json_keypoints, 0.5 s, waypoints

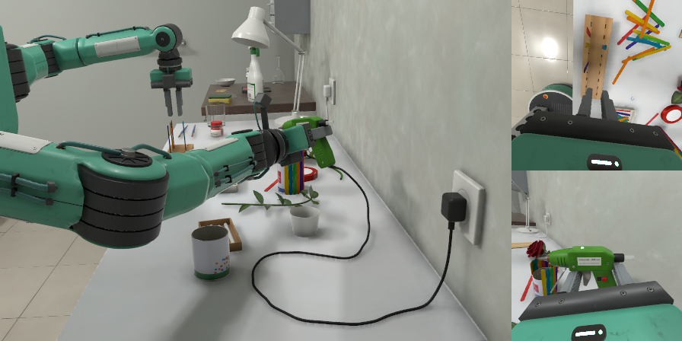R 735 241 182, 68 73 -3, 69 -62 37, 55. L 368 629 169, 1 5 -100, 100 -2 1, 17. Base. Camera 636 -801 438, -3 95 -30, 100 2 -4
{"right": {"points": [653.1, 153.2, 185.6, 708.8, 264.6, 168.2, 760.6, 217.6, 196.0]}, "left": {"points": [367.1, 622.6, 288.5, 386.7, 628.6, 168.8, 349.3, 629.5, 168.6]}, "base": [0.0, 0.0, 0.000]}

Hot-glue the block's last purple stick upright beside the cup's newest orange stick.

{"right": {"points": [653.1, 153.2, 185.0, 708.9, 264.5, 167.6, 760.7, 217.5, 195.4]}, "left": {"points": [337.1, 645.9, 259.9, 355.5, 653.5, 140.1, 318.1, 651.9, 140.1]}}
